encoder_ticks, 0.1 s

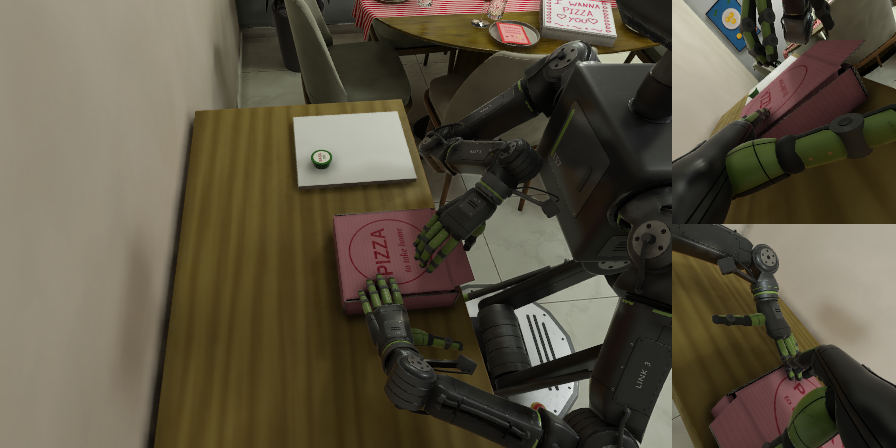R joints 44 6 -71 137 9 -106 52, 309 85 918, 20 13 -97, 80 55 24, 96, tips 15 -12 123, 21 106 124, 4 107 125, -13 106 121, -28 105 102. L joints 24 46 -22 96 100 -76 -66, 425 196 817, 3 -30 -95, -7 95 -30, 96, tips 122 0 37, 27 -144 97, 3 -154 101, -18 -144 99, -39 -121 88. Torso joints 372. Base. Camera 554 612 1683, -2 -62 -78, -100 2 1
2549,2120,1244,3606,2153,847,2639,96,15,-12,123,21,106,124,4,107,125,-13,106,121,-28,105,102,2316,2569,1794,3145,3183,1178,1293,96,122,0,37,27,-144,97,3,-154,101,-18,-144,99,-39,-121,88,372,0,0,2048

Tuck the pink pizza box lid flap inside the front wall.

2542,2123,1243,3591,2163,852,2635,96,16,-12,123,21,106,124,4,106,125,-13,106,121,-28,105,102,2317,2568,1793,3145,3182,1177,1292,96,121,1,35,27,-143,97,4,-154,102,-18,-144,99,-39,-121,88,372,0,0,2048
